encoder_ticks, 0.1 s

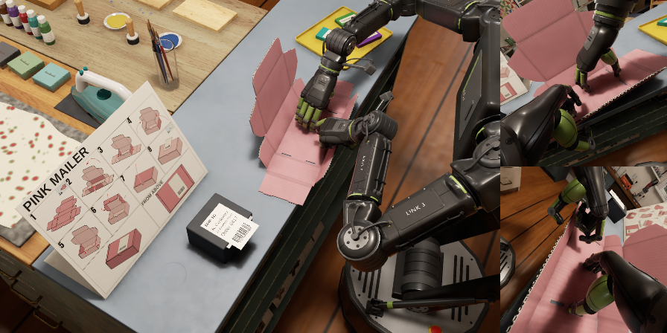R joints 69 44 -80 108 78 -57 -15, 444 -86 880, 5 -8 -100, 27 96 -6, 80, tips 15 -1 125, 21 95 125, 4 95 125, -12 95 122, -28 96 107. L joints 55 35 -76 132 27 -81 81, 380 9 894, 1 -25 -97, -97 23 -6, 28, tips 16 -17 106, 16 -77 108, 6 -44 74, -10 -40 66, -22 -39 60. Torso joints 409. Base. Camera 341 941 1955, 18 -59 -79, -96 -28 -1
2833,2549,1143,3275,2940,1402,1883,80,15,-1,125,21,95,125,4,95,125,-12,95,122,-28,96,107,2678,2441,1179,3547,2354,1126,2965,28,16,-17,106,16,-77,108,6,-44,74,-10,-40,66,-22,-39,60,409,0,0,2048

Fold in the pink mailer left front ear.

2833,2534,1125,3263,2924,1380,1890,79,15,-1,125,23,90,126,4,96,125,-12,95,122,-28,95,106,2678,2482,1186,3553,2376,1151,2940,28,16,-17,106,16,-77,108,6,-44,74,-10,-40,66,-21,-39,60,409,0,0,2048
